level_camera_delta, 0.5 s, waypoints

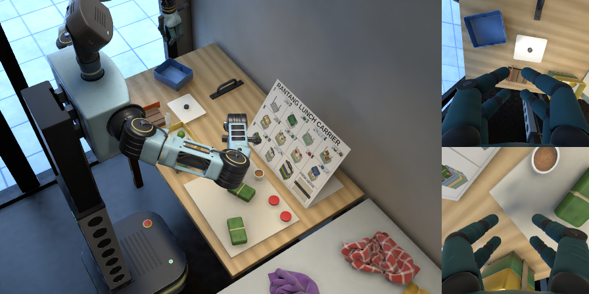R 59 1410 1099, 1 99 16, -11 16 -98, 45, tips 19 -30 131, 19 31 131, -19 30 131, -19 -30 131. L -194 1166 1492, 0 100 0, 68 0 -74, 15, tips 19 15 131, 19 -15 131, -19 -15 131, -19 15 131. Base. Camera 2312, 0 78 63, 100 0 0

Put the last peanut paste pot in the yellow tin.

R576525464500560499500i500500500r500501500 L500500500500500500501t500501500i500500500m500500500r500501500 B499499500
